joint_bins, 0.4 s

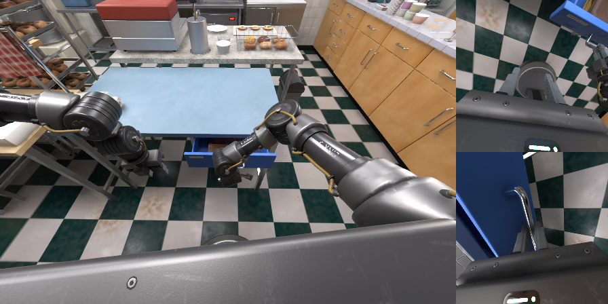R joints 76 -4 -127 93 -68 -53 111, 509 -56 740, 62 -7 -78, -78 8 -62, 12. L joints 103 38 -115 132 -66 -8 1, 415 227 917, 9 -8 -99, 0 -100 9, 50. Torso joints 737. Base. Head -6 54. Camera 120 -7 1423, 58 -6 -81, -10 -100 0

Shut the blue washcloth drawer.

121 134 134 111 141 112 102 0 128 128 128 128 128 128 128 115 129 128 128 128 128 128
